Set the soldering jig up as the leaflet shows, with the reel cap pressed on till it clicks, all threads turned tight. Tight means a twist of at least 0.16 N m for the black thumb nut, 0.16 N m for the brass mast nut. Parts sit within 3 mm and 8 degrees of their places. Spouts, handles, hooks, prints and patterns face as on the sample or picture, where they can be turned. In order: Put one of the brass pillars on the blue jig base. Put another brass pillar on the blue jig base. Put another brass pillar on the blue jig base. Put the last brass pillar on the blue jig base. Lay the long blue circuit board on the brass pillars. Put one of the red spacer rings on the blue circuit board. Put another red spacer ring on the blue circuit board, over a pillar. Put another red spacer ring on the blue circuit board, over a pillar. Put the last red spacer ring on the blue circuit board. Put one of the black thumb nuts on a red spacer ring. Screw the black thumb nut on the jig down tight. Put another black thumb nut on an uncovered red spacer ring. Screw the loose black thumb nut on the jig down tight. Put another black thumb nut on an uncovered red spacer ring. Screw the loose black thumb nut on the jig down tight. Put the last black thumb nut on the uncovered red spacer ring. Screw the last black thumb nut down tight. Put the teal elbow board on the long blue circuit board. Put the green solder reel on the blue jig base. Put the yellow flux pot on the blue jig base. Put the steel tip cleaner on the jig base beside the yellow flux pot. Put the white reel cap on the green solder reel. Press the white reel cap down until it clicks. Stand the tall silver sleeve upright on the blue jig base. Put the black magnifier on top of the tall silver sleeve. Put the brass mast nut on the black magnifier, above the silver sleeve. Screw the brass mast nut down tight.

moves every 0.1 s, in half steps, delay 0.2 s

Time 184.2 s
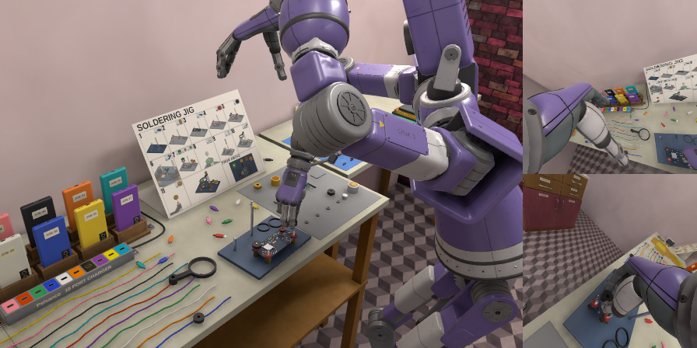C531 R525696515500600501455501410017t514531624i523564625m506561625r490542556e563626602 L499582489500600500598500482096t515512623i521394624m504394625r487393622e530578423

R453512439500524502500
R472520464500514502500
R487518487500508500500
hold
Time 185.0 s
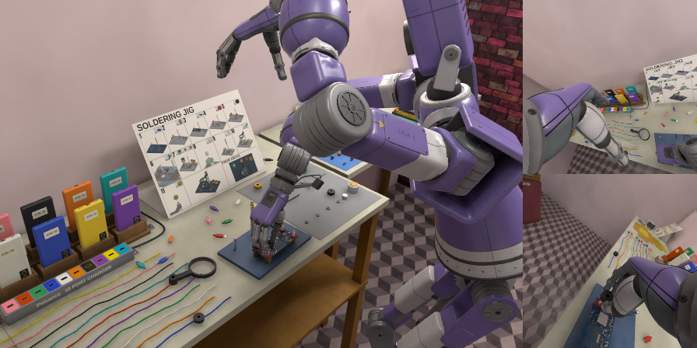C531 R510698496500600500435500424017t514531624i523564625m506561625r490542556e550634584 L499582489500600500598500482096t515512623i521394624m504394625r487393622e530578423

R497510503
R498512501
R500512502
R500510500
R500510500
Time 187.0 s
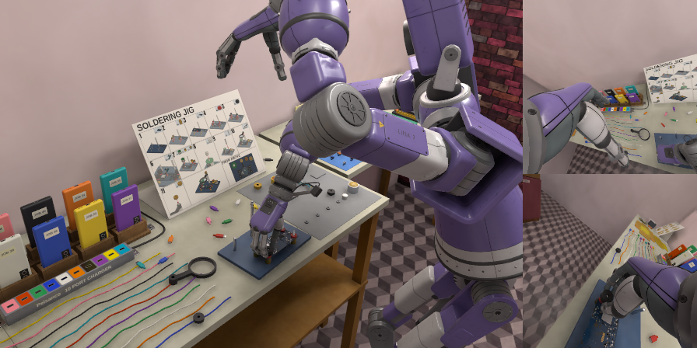C531 R510704497500600500435500424022t514528624i524566625m506563625r490542557e551638584 L498582489500600500598500482096t515512623i521394624m504394625r487393622e530578423

Rt501494500i500505500m500508501r500499505
Rr500499506
Rr500499505
Rt500499500m500501500
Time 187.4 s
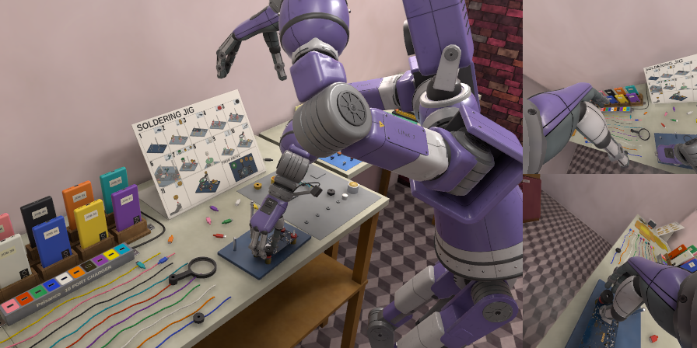C531 R510704497500600500435500424036t515522624i524573625m506572625r490541561e551638584 L499582489500600500598500482096t515512623i521394624m504394625r487393622e530578423

hold
Rr500500501
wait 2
R504500501
R529498501
R551498502
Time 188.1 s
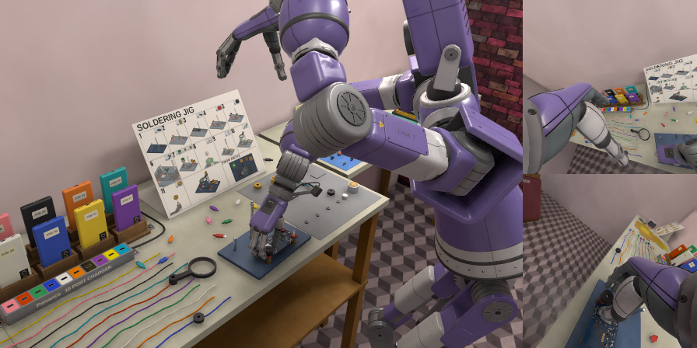C531 R510704497500600500435500424038t515521624i524573625m506573625r490540566e551638584 L498582489500600500598500482096t515512623i521394624m504394625r487393622e530578423

R533498502
R497502505
R469502517m500493498
R460500530m500492498
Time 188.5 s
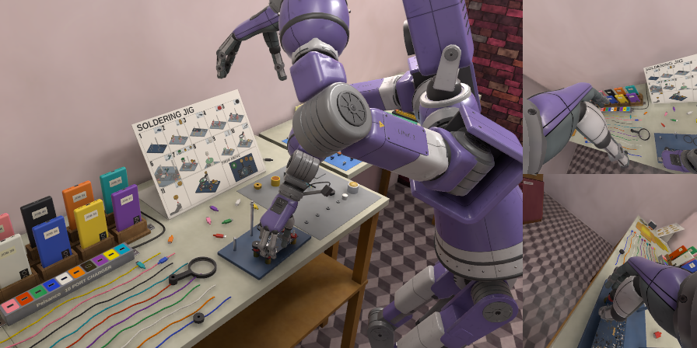C531 R516703497500600500435500424041t515521624i524573625m506579626r490540566e553639586 L499582488500600500598500482096t515512623i521394624m504394625r487393622e530578423

R468500531e499478512
R476500521
R471502483i499495500m500501501
R462502452
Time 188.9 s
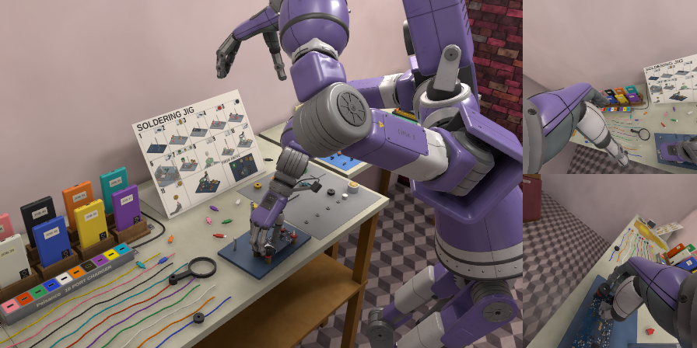C531 R510703501500600500435500424039t515520624i524577626m507571624r490540566e553636587 L498582489500600500598500482096t515512623i521394624m504394625r487393622e530578423

R480500456m500502501
R509500481i500501500
R525498490i500501500m500501500
R526500486t503502500
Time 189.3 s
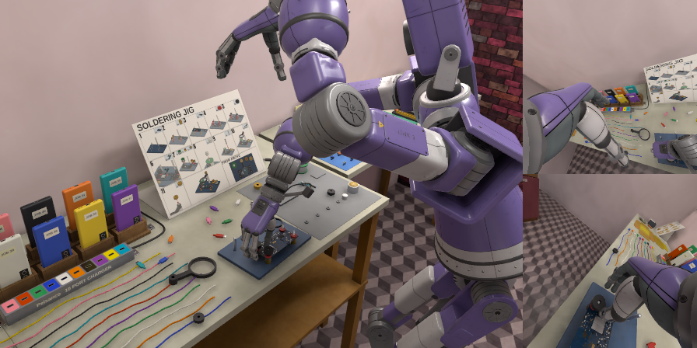C531 R505704495500600501435501424039t513519624i524572626m507573625r490540566e549636580 L498583488500600500598500482096t515512623i521394624m504394625r487393622e530578423

R516500475t504503500
R512500474t505505500
R534500506
R555500538t502508499e530500548
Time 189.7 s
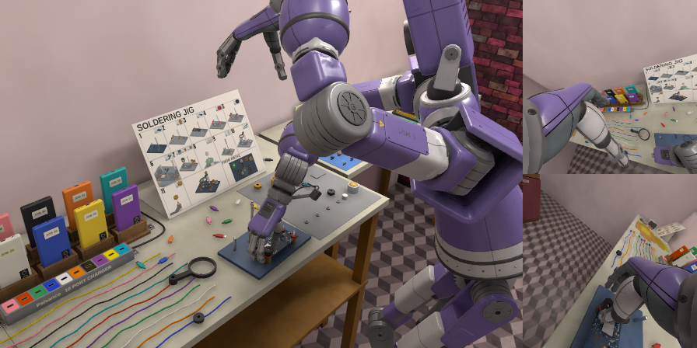C531 R509704492500600501435500424044t514514625i524573626m507573625r490540566e549638580 L499582489500600500598500482096t515512623i521394624m504394625r487393622e530578423

R535500541t500503500
R496500524t499500500
R468502521t498498500m499495499
R460502530
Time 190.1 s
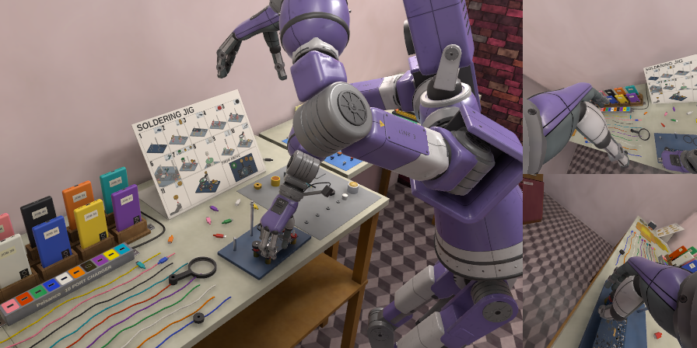C531 R516703497499600500435499424039t517522624i524573626m507578626r490540566e553638585 L499582489500600500598500482096t515512623i521394624m504394625r487393622e530578423

R468500531m499493498
R475500521m500497499
R469502482i499495499m501500500
R463502450i499495499m500501500
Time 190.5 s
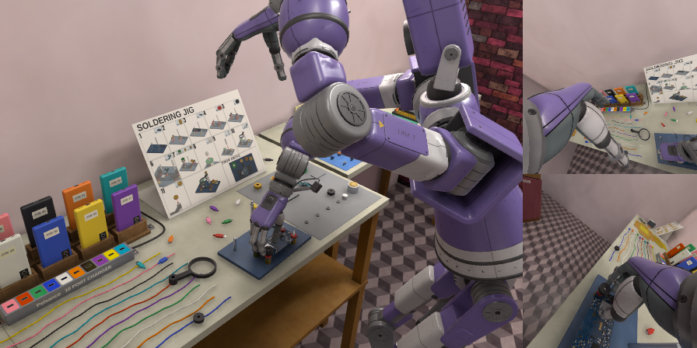C531 R510703501500600500435500424040t515520624i524577626m506572625r490540566e553636587 L498582489500600500598500482096t515512623i521394624m504394625r487393622e530578423

R480500454i500498499
R509500481i501500500
R525498492i500501500
R526500486t503502500
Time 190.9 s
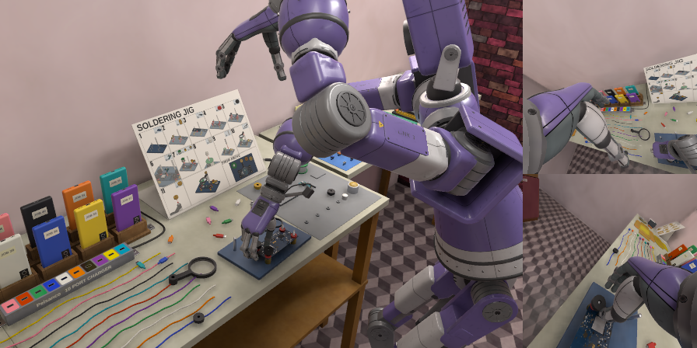C531 R505704495500600501435501424039t513518624i523572625m506573625r490540566e549636580 L498583488500600500598500482096t515512623i521394624m504394625r487393622e530578423

R517500473t504503500e493502486
R512500474
R534498506t504507500
R554500540t502508499
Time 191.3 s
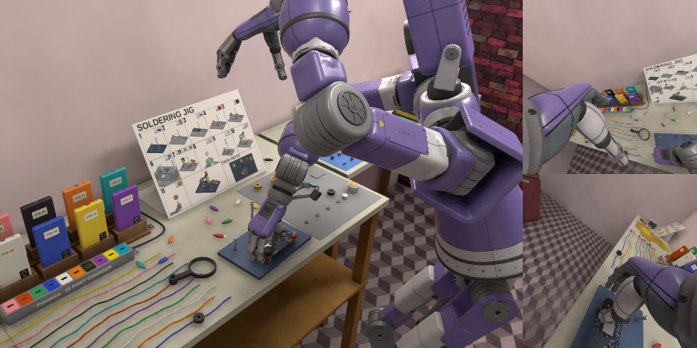C531 R509704492500600500435500424044t514514625i523573625m506573625r490540566e549638580 L499582489500600500598500482096t515512623i521394624m504394625r487393622e530578423

R533500541t500503500
R497502522t499499500
R466502521t498498500
R458502529m499493499
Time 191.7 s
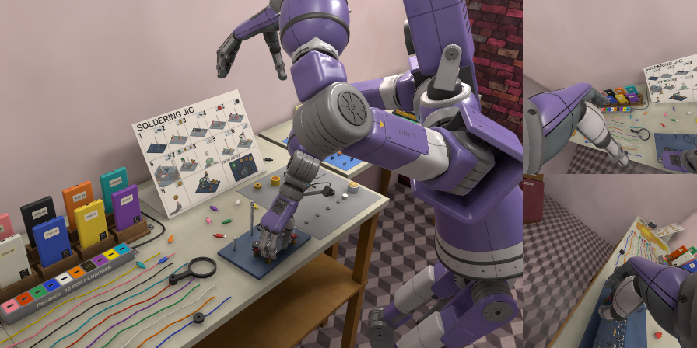C531 R516703497499600500435499424038t517522624i523573625m507578626r490540566e553638585 L499582489500600500598500482096t515512623i521394624m504394625r487393622e530578423

R468502531
R476500521
R471500483i500496500m500501500
R461500449i500495500e465498447
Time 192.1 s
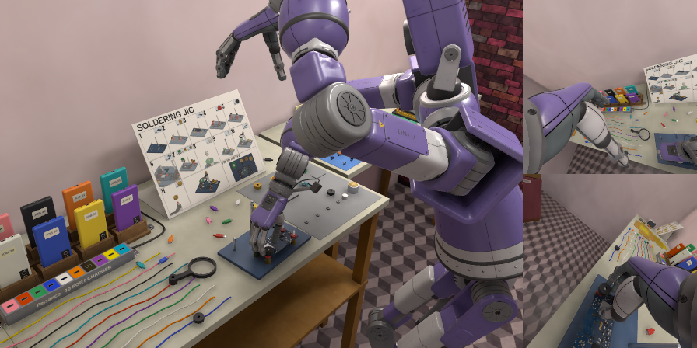C531 R510704501500600500435500424039t515520624i524577625m506572625r490540566e553636587 L498582489500600500598500482096t515512623i521394624m504394625r487393622e530578423

R468500451i500498500
R486500480i500500501
Ri500501500
hold
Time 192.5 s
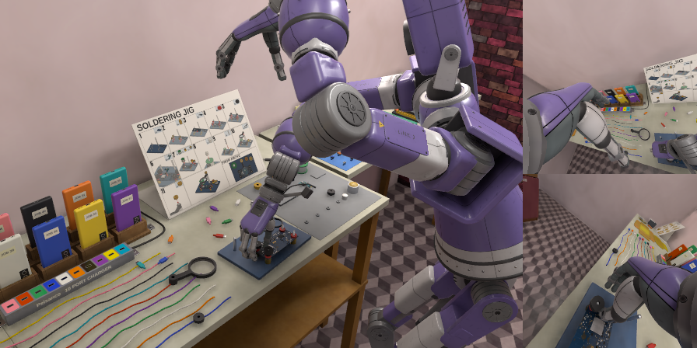C531 R504704495500600501435501424040t514518624i524572625m506573625r490540566e548635580 L498583488500600500598500482096t515512623i521394624m504394625r487393622e530578423

Rt502503500
hold
R506500499t503503500
R516500500t503504500
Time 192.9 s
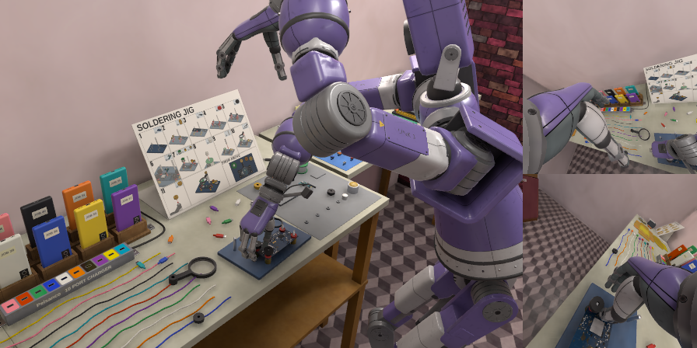C531 R504704495500600500435500424040t514519624i524573625m506573625r490540566e548636579 L498582489500600500598500482096t515512623i521394624m504394625r487393622e530578423

R526500496
R528500488t505503500
R522500476
R513500470t507506500
